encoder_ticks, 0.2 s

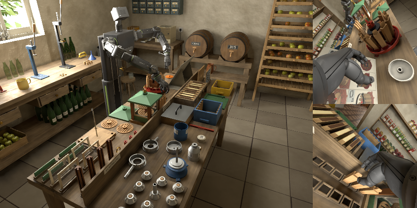R joints 93 40 -123 76 65 -33 58, 652 -264 159, 0 0 -100, 100 1 0, 28, tips 13 19 104, 20 59 106, 5 60 105, -9 34 55, -18 33 50. L joints 100 73 -125 116 100 -31 -31, 431 244 179, 0 0 -100, -48 88 0, 47, tips 12 -9 105, 20 -68 105, 5 -69 106, -8 -34 56, -18 -33 50. Torso joints 840. Base. Camera 1334 -1715 907, -41 78 -47, 89 46 -2
3103,2507,647,2913,2783,1677,2705,28,13,19,104,20,59,106,5,60,105,-9,34,55,-18,33,50,3182,2877,622,3368,3187,1693,1698,47,12,-9,105,20,-68,105,5,-69,106,-8,-34,56,-18,-33,50,840,0,0,2048

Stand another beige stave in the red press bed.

3071,2495,650,2889,2760,1696,2721,22,13,22,104,20,54,106,5,56,105,-9,34,55,-18,33,50,3182,2877,622,3367,3187,1693,1697,47,12,-10,105,20,-69,105,5,-69,106,-8,-34,56,-18,-33,50,840,0,0,2048
